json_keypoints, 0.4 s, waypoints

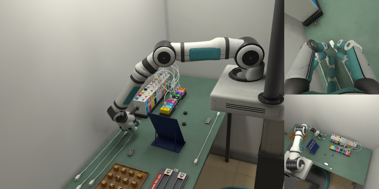R 662 69 856, 6 -63 -77, -7 77 -64, 28, tips 0 -22 147, 21 -7 147, 13 17 147, -13 18 147, -21 -7 147. Base. Camera -82 1171 1775, 45 -76 -48, -88 -46 -10
{"arm": {"points": [654.4, 145.5, 948.3, 663.6, 51.1, 871.0, 660.1, 87.7, 840.6], "thumb": [0.0, -22.3, 147.0], "index": [21.2, -7.1, 146.8], "middle": [12.7, 17.4, 147.0], "ring": [-12.6, 17.6, 146.9], "little": [-20.8, -6.9, 146.6]}, "base": [0.0, 0.0, 0.000]}

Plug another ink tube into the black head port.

{"arm": {"points": [656.1, 119.8, 905.8, 664.4, 25.3, 828.5, 661.2, 61.9, 798.1], "thumb": [0.0, -22.4, 147.0], "index": [20.9, -7.0, 146.6], "middle": [12.2, 17.1, 146.9], "ring": [-12.2, 17.0, 146.6], "little": [-20.9, -6.9, 147.2]}}
